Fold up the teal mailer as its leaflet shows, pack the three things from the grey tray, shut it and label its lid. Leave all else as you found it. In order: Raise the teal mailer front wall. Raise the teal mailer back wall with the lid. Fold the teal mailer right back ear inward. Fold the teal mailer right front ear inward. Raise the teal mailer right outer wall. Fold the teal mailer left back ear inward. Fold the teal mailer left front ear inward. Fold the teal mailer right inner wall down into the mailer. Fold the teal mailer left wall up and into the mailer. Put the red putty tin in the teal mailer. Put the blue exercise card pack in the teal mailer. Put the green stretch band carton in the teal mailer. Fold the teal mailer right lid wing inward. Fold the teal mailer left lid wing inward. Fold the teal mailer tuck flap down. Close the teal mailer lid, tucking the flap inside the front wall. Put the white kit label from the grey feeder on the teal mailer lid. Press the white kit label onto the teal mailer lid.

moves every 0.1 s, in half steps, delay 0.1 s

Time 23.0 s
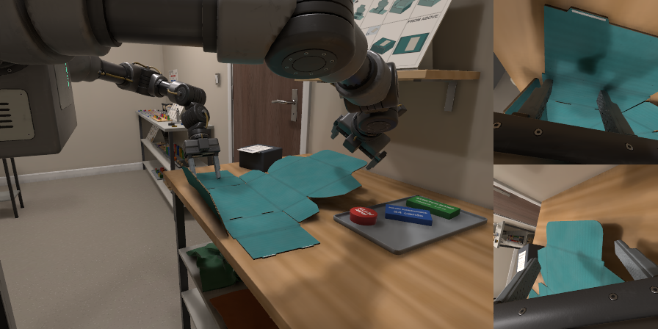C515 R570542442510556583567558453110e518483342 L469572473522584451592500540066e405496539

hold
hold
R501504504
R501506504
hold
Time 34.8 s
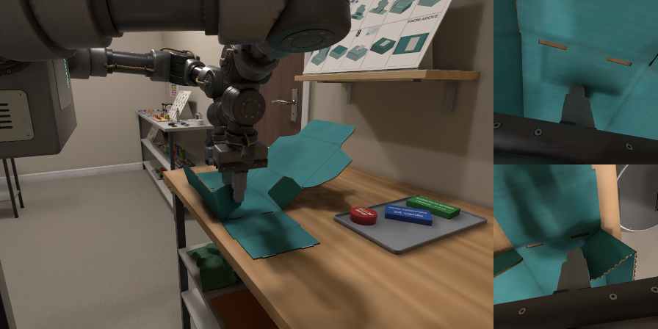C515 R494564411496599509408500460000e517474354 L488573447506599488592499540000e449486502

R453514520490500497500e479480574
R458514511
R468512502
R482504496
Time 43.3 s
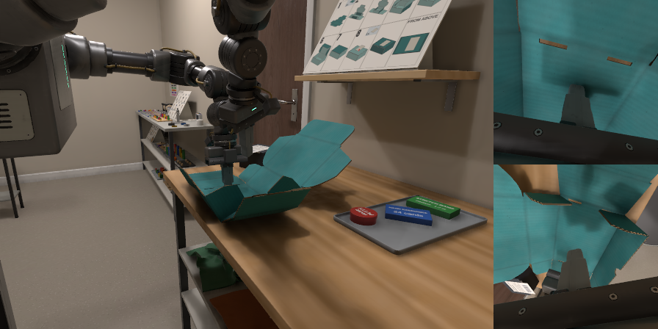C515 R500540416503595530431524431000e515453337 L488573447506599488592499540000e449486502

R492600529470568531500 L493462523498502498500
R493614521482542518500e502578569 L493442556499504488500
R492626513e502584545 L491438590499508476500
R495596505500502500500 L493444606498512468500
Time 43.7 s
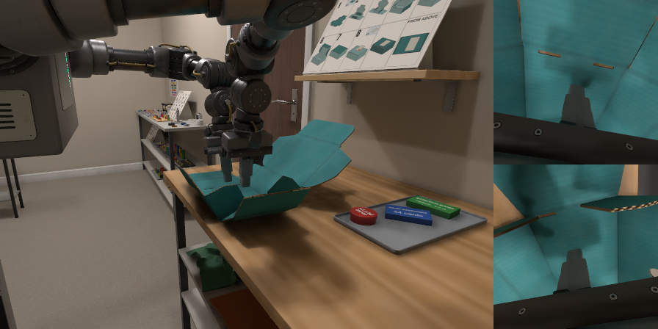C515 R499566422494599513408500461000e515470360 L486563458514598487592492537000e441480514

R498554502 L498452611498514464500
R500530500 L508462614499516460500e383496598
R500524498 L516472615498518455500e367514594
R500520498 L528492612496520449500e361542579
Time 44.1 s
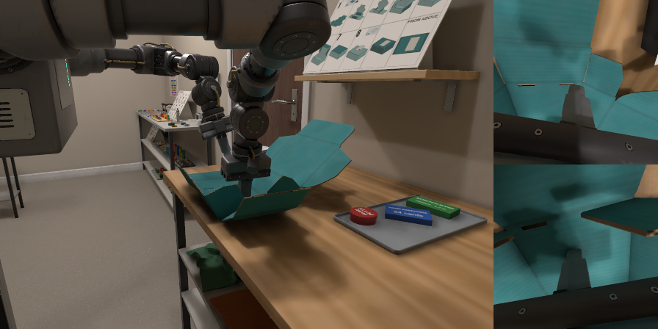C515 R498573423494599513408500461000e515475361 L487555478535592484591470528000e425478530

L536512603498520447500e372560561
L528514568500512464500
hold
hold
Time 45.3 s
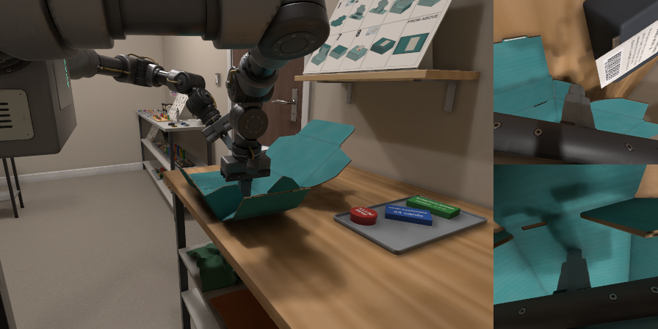C515 R498573423495599513408501461000e515476361 L492556495559578478581445519000e401488542

L514522498
L527542495500502500500
L533552492
L535548490
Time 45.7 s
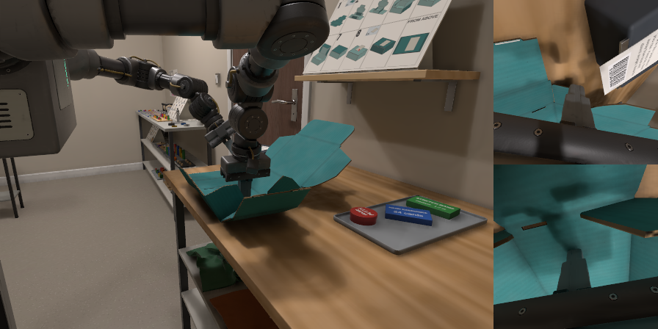C515 R498573423495599513408501461000e515476361 L497562494558578477581445519000e404492540

L536544486
L536538482
L518518482
L498494482498500500500
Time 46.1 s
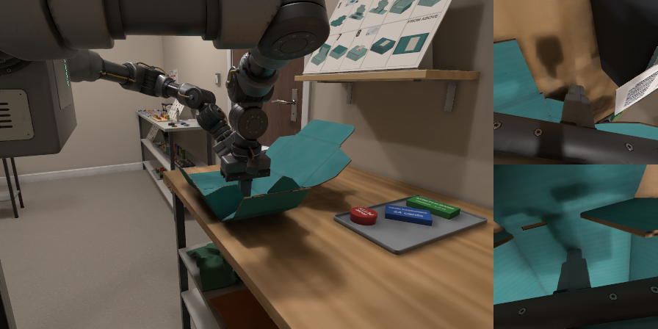C515 R498573423495599513408501461000e515476361 L502569491558578477581445519000e410496537

L479482477487500506500
L470480466474498515500
L470480452473494523500
L477480441478492528500e530474490
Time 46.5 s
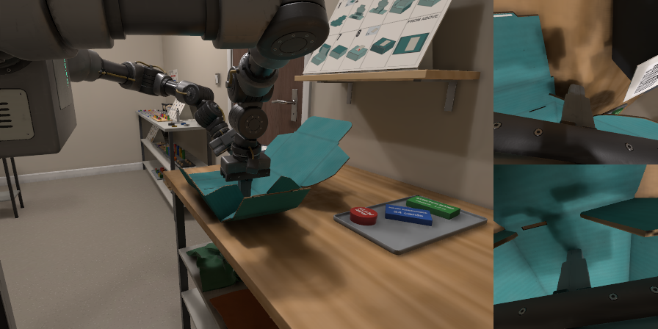C515 R498573423495599513408501461000e515476361 L497565485553579468585455527000e409495538

L486476436486488531500
L494474439496486534500
L504476438506488529500
L514482435517490522500
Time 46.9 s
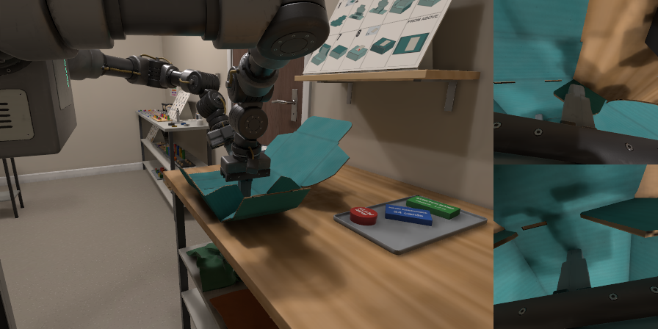C515 R498573423495599513408501461000e515476361 L494560472538587469589474537000e421487531

L524496435527490511500
L534506440534490502500
L540520451534492498500
L543526463531492498500
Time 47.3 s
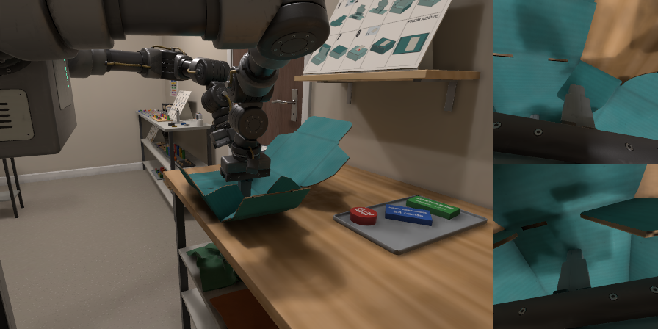C515 R498573423495599513408501461000e515476361 L500560460536593491588470537000e440482515

L539530475527492497500
L534530486521494497500
L529528496512496498500
L514520502
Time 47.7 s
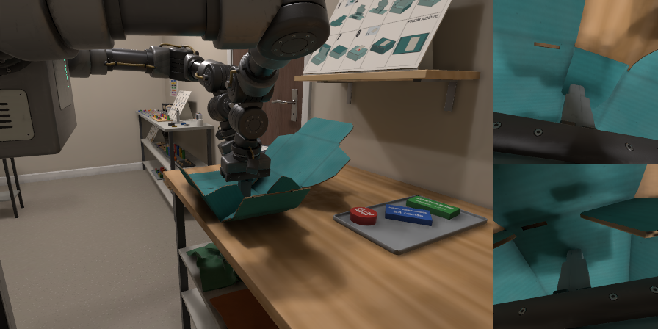C515 R498573423495599513408501461000e515476361 L506565456538592505586463536000e449483503

L463492505492500503500e482488534
Re502516498 L406462510481504508500e450470576
L374442523477504509500
L368440528477504509500
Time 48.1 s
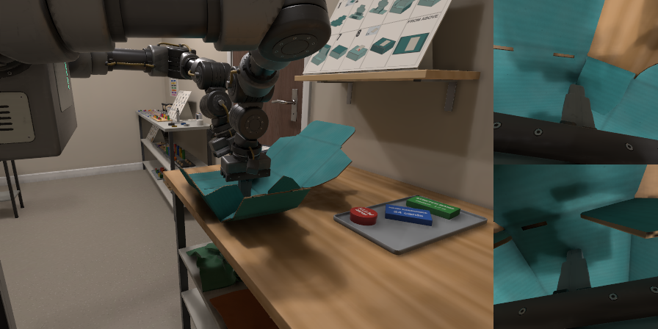C515 R498573423495599513408501461000e515476360 L492560458535594496587469538000e441479514

L369450532476504511500
L369452536474504513500
L366464538470506512500
L367480534468506514500e350508590
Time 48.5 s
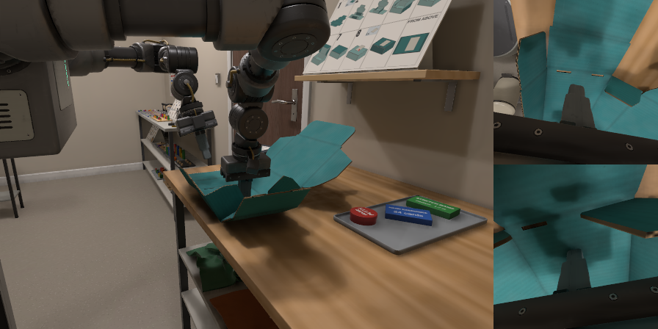C515 R498573423495599513408501461000e515476360 L468551464529594481590480540000e426477529

Re500512502 L375518519464506516500e352536572
L395558499464506516500
L443596475474504511500
L491610459
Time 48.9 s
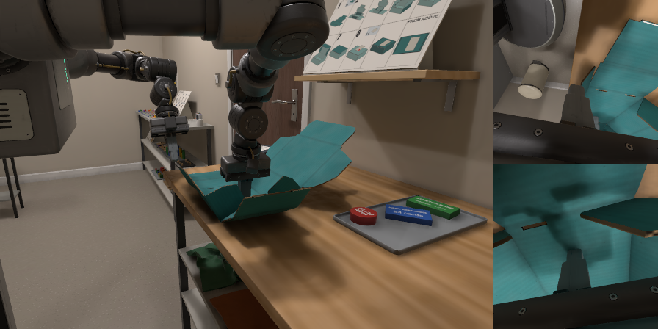C515 R498573423495599513408501461000e515476361 L444557467520589459592498539000e397484544

L530574473500502502500
L550524502504500502500
L562492520504500502500
L562486522506500503500e542474487
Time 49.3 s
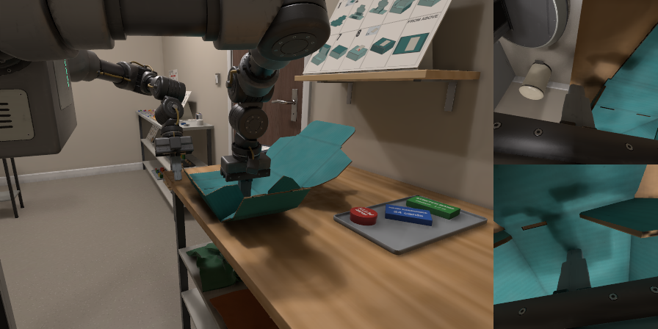C515 R498573423495599513408501461000e515476361 L450569463518589458592500538000e401495541

L564484518513500506500e563462478
L565480508519500508500
L567478492523500509500
L565478478525500509500
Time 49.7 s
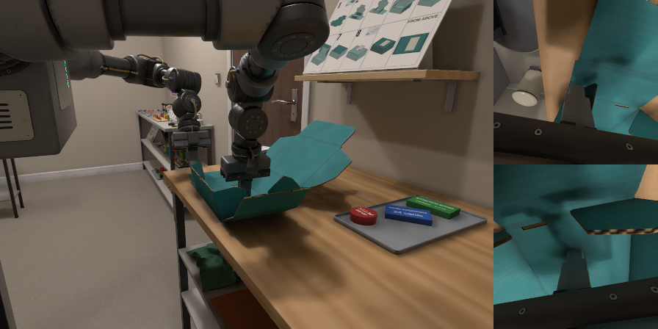C515 R498573423495599513408501461000e515476361 L464564466513594469592500538000e418486534

L557482461525500509500
L547488449523500511500
L534498440523500511500e597458403
L522506436523500509500e587452400
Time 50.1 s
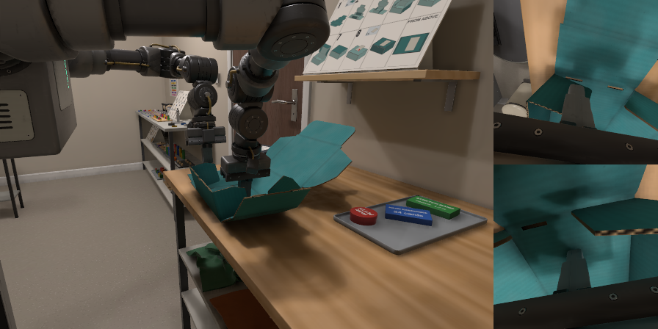C515 R498573423495599513408501461000e515476361 L474562456506599485592500538000e439479516

L506512438519500506500e571454402
L495516445515500506500e553472418
L486518454509500505500e538492438
L480520463e523508463
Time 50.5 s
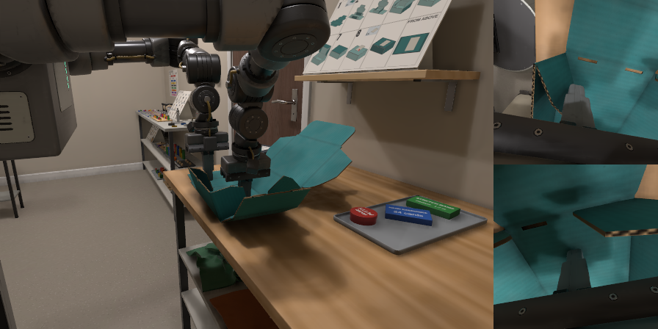C515 R498573423495599513408501461000e515476361 L473564445502600496593500538000e449472502

L481518473
L487512488
L520480519500500504500
L556448551499500508540e484436516
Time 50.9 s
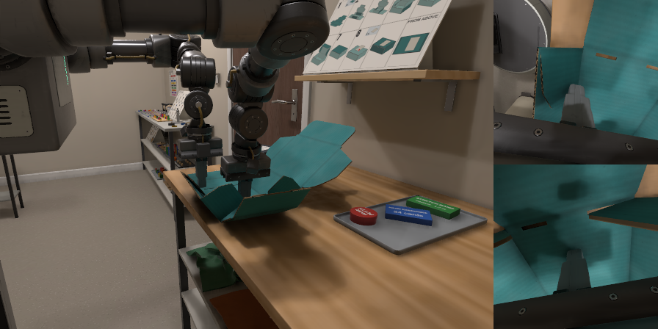C515 R498573423495599513408501461000e515476361 L470566441501600497593500538000e453474496

L572422569499500510540e478414517
L568418571499500510540e478424511
L562428584499500510540
L551452591499500510540
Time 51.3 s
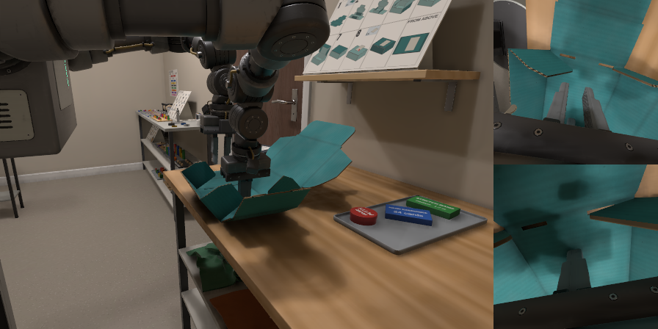C515 R498573423495599513408501461000e515476361 L483550455495600496592506538029e449460499

L532476564499500508540
L513492526500500504540
L504500502502500500540
L502502498502500500530
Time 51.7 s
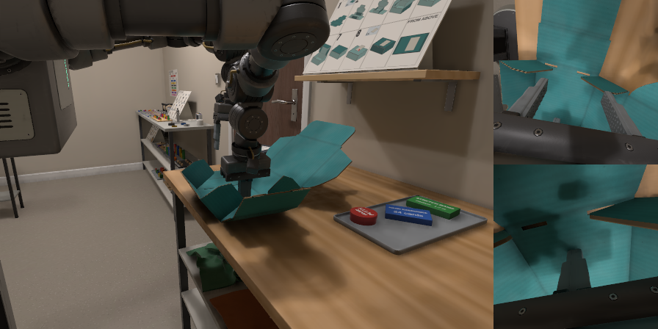C515 R498573423495599513408501461000e515476361 L488545465490599496592511538094e447456500

L502504500500500500500
hold
L515516506
L535536512500498504500
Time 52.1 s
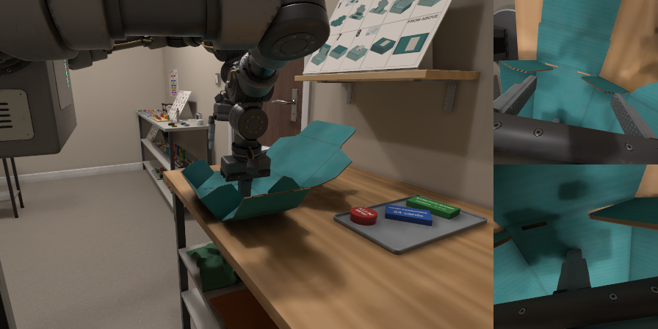C515 R498573423495599513408501461000e515476361 L488546465491599496592510538109e447456500

L523538507500498502500
L491522493
L466504486500500496500
L460504485
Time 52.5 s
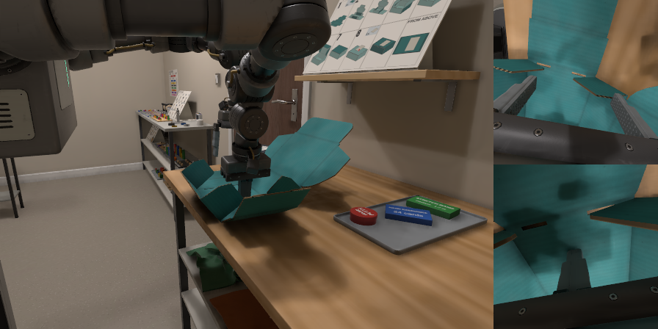C515 R498573423495599513408500461000e515476361 L490551465491599496592510539110e449460499

L464506485500500504500
L466508486497500508500
L466510486497500512500
L466514486494500515500
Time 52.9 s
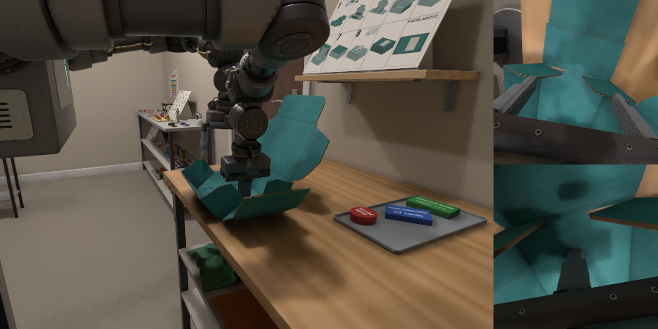C515 R498573423495599513408501461000e515476361 L481551462489599495591512539109e446460503

L477514489497500510500e502508500
L491518495500500496478e498502504
L504518500503502492500e497502506
L511516505500502498460
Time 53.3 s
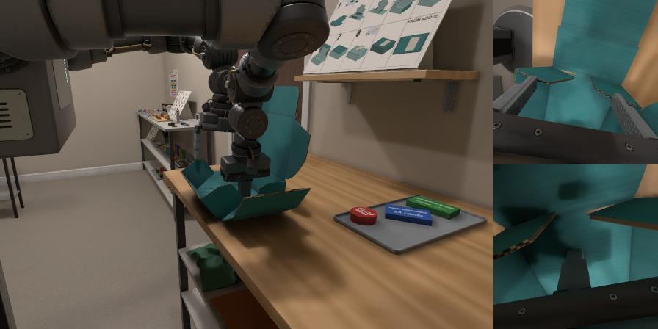C515 R498573423495599513408501461000e515476361 L478552460490599496591511539103e446460504

L517514508500500500471
L519514508502500496468
L519514508506500487500
L517514508509500477486
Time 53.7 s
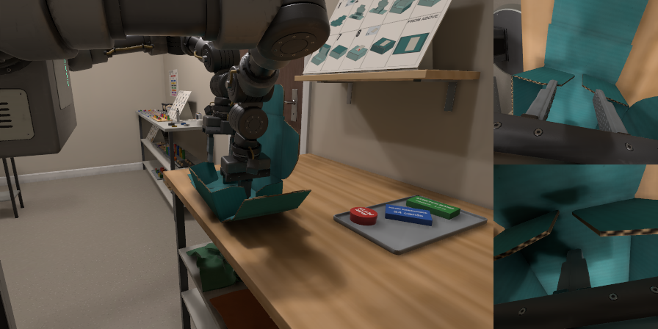C515 R498573423495599513408501461000e515476361 L481554462492600497592508539049e447461503

L511516505509498477500
L504516502508498483500
L498520502505498491500
L498524500
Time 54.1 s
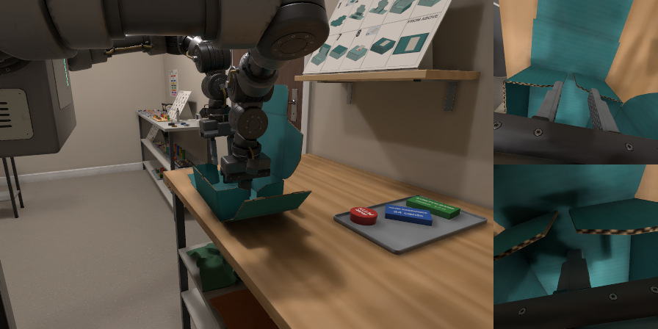C515 R498573423495599513408501461000e515476361 L483555462508600504591491540038e446461505

L496524500
L496524500
hold
hold
R499458494498500502512 L496524500498500502500
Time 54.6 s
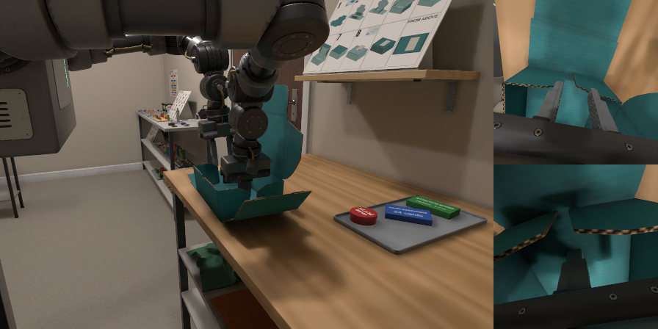C515 R498573423495599514408501461000e515476361 L483555463509600504591490540037e446462505

R498396488e499420476
R501350478e495388457 L496526500500500500500
R501354462502496500500e492392438
R512376439506486497500 L494528499500500500500
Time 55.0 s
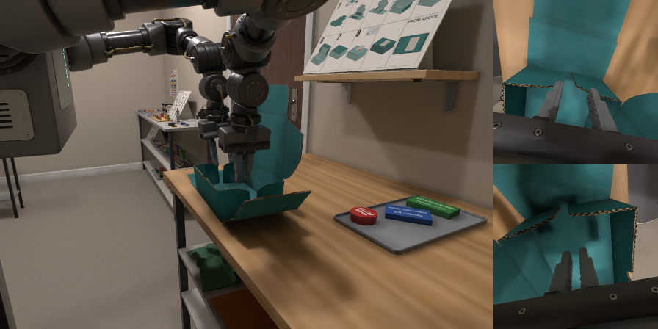C515 R498548418495599513408501461012e514458353 L483556463511599505591488540037e445462505

R520404418515470492500
R528438405526448485500
R532468401537428478500 L494528497500500504500
R537492398541420475500
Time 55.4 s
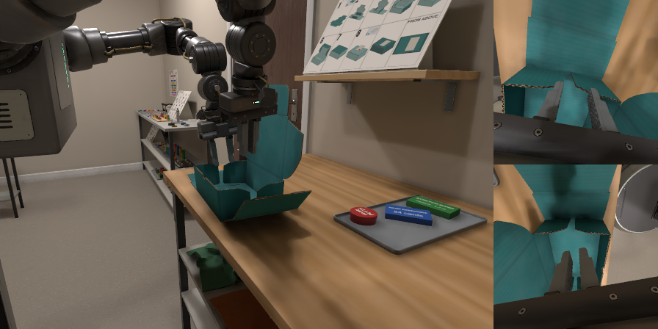C515 R503534400498596529427519434012e513452320 L483556463512599505591487540036e445462505

R539508396541420475500e451568294
R541522400539420475500
R542532406539422475500
R543550415539422475500
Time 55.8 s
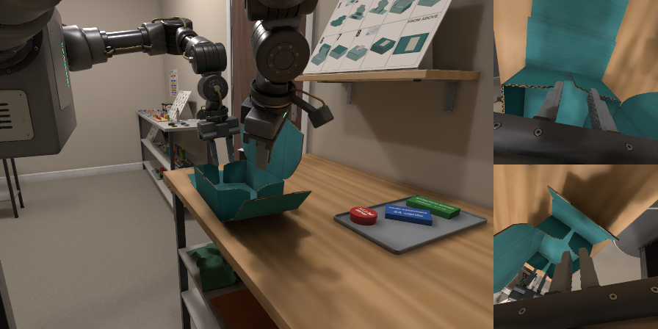C515 R510537379491584553477550417012e501467283 L484556463512599506591486540036e445462505

R542566425541422475500
R535592446535432478500
R530618469526450483500e514546516
R514614500515472490500e528538534
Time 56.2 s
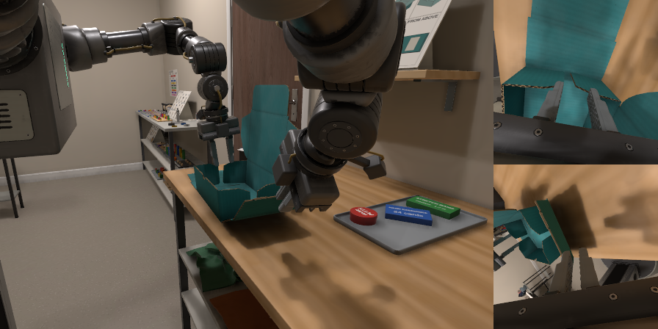C515 R517555367474572565522570432012e497479276 L484556463512599506591486540037e445462505

R499586524507488495540e526534535
R481544556500498498540
R467502585498502498540
R466478593503502490528
